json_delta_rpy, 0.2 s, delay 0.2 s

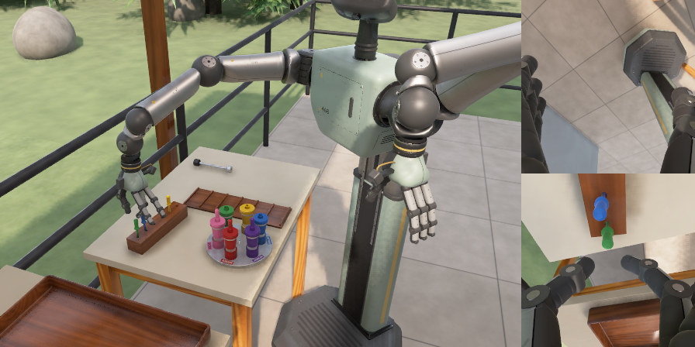R 721 -242 153, 10 5 -99, -50 87 -1, 26, tips 0 -23 145, 23 102 129, 0 21 147, -23 96 135. L 337 448 437, 0 0 -100, 0 -100 0, 126, tips 0 76 145, 23 -74 147, 0 -74 147, -23 -74 147. Base. Camera 973 967 974, -44 -74 -50, -86 50 1

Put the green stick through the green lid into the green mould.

{"right": {"position": {"x": -0.3, "y": -0.6, "z": -4.4}}}
